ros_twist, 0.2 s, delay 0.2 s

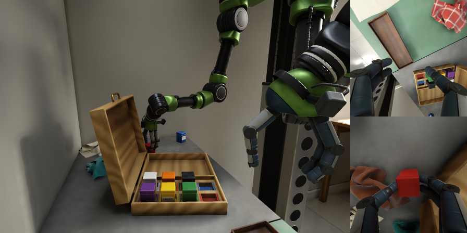R 539 -157 57, 3 -8 -100, -38 92 -8, 39, tips 0 -28 145, 12 28 147, -12 28 147. L 396 489 255, 8 -5 -100, 86 -49 9, 69, tips 0 43 145, 12 -42 146, -12 -43 146. Base. Camera 639 715 399, -25 -94 -22, -97 26 0

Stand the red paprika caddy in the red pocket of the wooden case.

right_twist: {linear: {x: -0.078, y: 0.046, z: 0.171}, angular: {x: 0.00, y: 0.00, z: 0.25}}
right_gripper: {position: 0.024}
right_thumb: {thumb_x: 0.000, thumb_y: 0.000, thumb_z: 0.000}
right_index: {index_x: 0.000, index_y: 0.000, index_z: 0.000}
right_middle: {middle_x: 0.000, middle_y: 0.000, middle_z: 0.000}
left_twist: {linear: {x: 0.000, y: 0.000, z: 0.000}, angular: {x: 0.00, y: 0.00, z: 0.00}}
left_gripper: {position: 0.069}
left_thumb: {thumb_x: 0.000, thumb_y: 0.000, thumb_z: 0.000}
left_index: {index_x: 0.000, index_y: 0.000, index_z: 0.000}
left_middle: {middle_x: 0.000, middle_y: 0.000, middle_z: 0.000}
cmd_vel: {linear: {x: 0.000, y: 0.000}, angular: {z: 0.00}}
